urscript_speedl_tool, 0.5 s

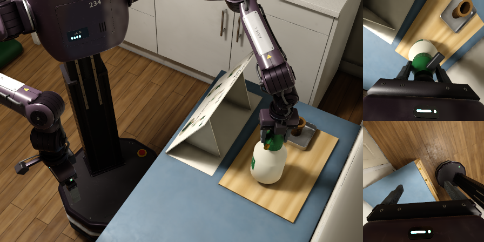R -326 1174 713, 0 100 -1, -61 1 79, 110. L 282 1266 928, 0 100 0, 100 0 3, 60. Base. Camera 1487, -1 79 62, 100 1 0

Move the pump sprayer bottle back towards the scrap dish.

speedl(in_tool([-0.002, 0.000, 0.000, 0.00, 0.00, 0.00]), a=5) # right
rq_move(1) # right
speedl(in_tool([0.107, 0.115, 0.037, 0.00, 0.00, 0.04]), a=5) # left
rq_move(140) # left
set_base([0.000, 0.000, 0.000])
